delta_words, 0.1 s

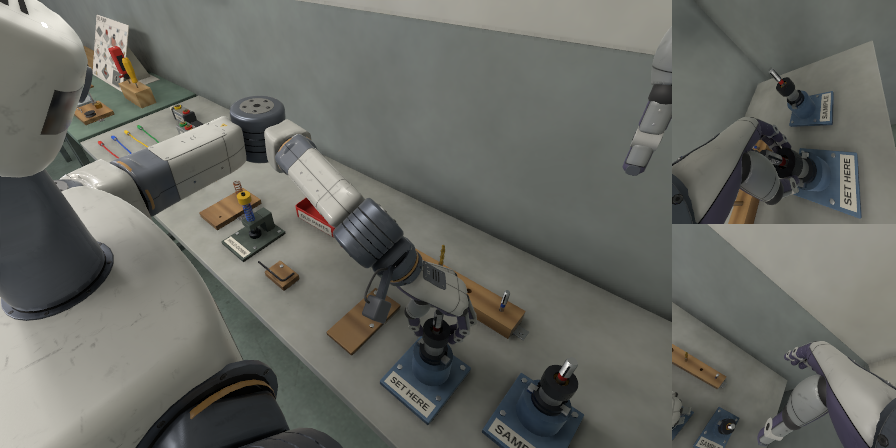R 272 189 309, 0 100 0, 71 0 71, 96, tips 15 -12 123, 21 106 124, 4 106 125, -13 107 122, -28 104 102. L 114 544 340, 0 100 1, -99 -1 16, 35, tips 15 -22 124, 24 -72 125, 6 -72 125, -10 -41 58, -21 -40 53. Camera 674, -6 66 75, 100 8 0

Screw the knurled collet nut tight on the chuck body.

R right 0 L away 1 tipnear 1 cw 22 close 15t500486497i499508498m500506498r500500500l500500499
